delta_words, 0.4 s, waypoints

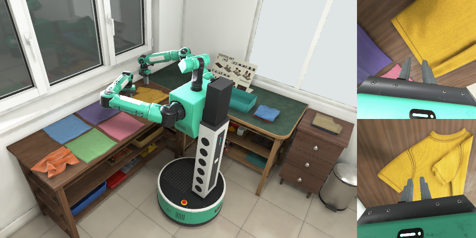R -228 1108 2020, 14 98 -11, 78 -18 -60, 16. L -341 1119 1747, 0 100 1, 99 -1 14, 25. Base. Camera 1963, 3 60 80, 100 -5 0

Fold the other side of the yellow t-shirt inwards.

R left 4 down 1 away 5 tipaway 1 cw 1 tipleft 1 open 4 L left 10 down 1 away 9 cw 5 B500500500
